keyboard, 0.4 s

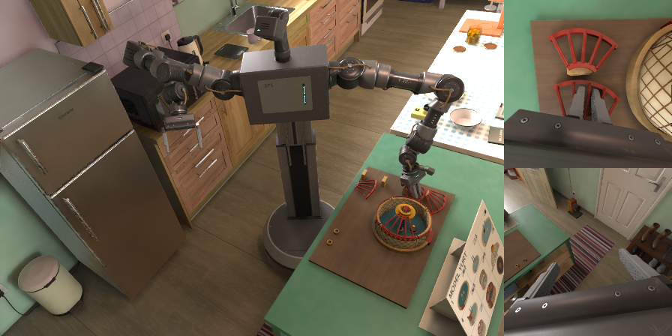R -396 904 1058, 8 64 -76, -94 -21 -28, 110. L 530 1401 1132, 22 93 -28, -78 0 -62, 14. Base. Camera 1437, -11 70 71, 99 15 0

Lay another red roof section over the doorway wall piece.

L> f1 x14
